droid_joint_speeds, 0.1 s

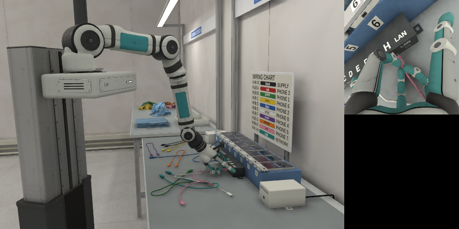R joints -55 86 82 -138 31 -13, 487 458 871, 61 25 -75, -69 -30 -66, 8, tips 0 -13 133, 104 -34 137, 7 9 132, -8 9 132, -113 -36 129. Torso joints 994. Base. Camera 636 -911 1366, -27 95 -16, 96 27 -3

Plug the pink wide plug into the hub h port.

[0.00, 0.00, -0.03, 0.02, -0.02, -0.03, 0.94, 0.000, 0.000, 0.000, 0.000, 0.000, 0.000, 0.000, 0.000, 0.000, 0.000, 0.000, 0.000, 0.000, 0.000, 0.000, 0.000, 0.000, 0.000, 0.00]
